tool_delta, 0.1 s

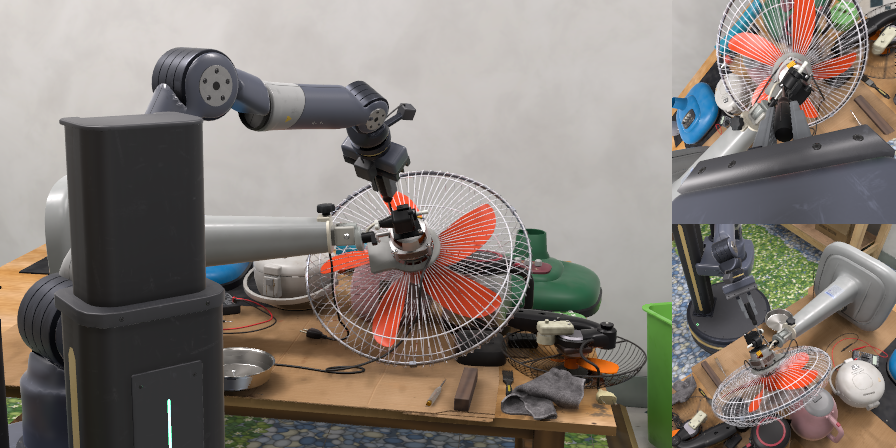R 92 320 1725, 21 71 67, 83 23 -51, 21. Camera 683, 0 22 98, 100 -1 0

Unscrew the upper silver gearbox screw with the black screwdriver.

R500501495499499512480
